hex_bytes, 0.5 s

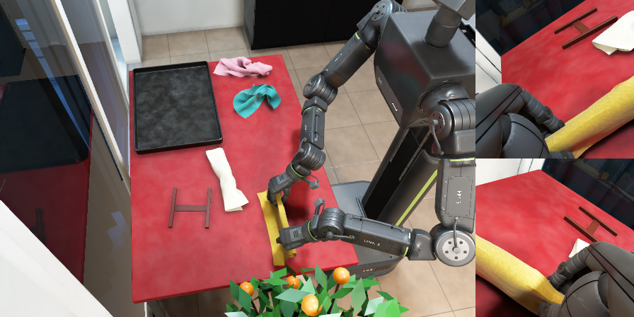R 142 1119 640, 3 98 -21, -99 0 -16, 3, tips 13 29 104, 20 45 105, 5 44 104, -8 36 47, -18 35 42. L 160 1119 511, -4 98 21, 99 0 16, 9, tips 12 -22 104, 21 -43 106, 5 -44 105, -8 -36 47, -18 -35 43. Base. Camera 1161, 1 81 59, 100 -1 0

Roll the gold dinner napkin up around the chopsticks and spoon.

7E67C66718EF7EF83CFFF8008008008008008008008008008008008008008008008C383C6A07268007C8FFF800800800800800800800800800800800800800800800800800800
